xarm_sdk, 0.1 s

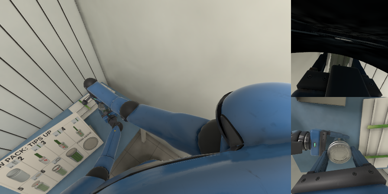R 634 79 131, 0 0 -100, 80 60 0, 71. L 650 83 56, 95 25 -17, -26 97 0, 69. Base. Camera 97 -30 830, 54 -24 -80, -41 -91 0
right.set_servo_cartesian([634.0, 78.6, 130.8, -180.0, 0.0, 127.1])
right.set_gripper_position(646)
left.set_servo_cartesian([650.1, 83.2, 55.6, -179.8, 80.0, -165.0])
left.set_gripper_position(627)
base.move(0.0, 0.0, 0.0)

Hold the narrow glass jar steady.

right.set_servo_cartesian([634.3, 78.6, 129.4, -180.0, 0.0, 118.1])
right.set_gripper_position(521)
left.set_servo_cartesian([650.1, 82.9, 55.4, -180.9, 80.0, -165.9])
left.set_gripper_position(488)
base.move(0.1, 0.0, 0.0)
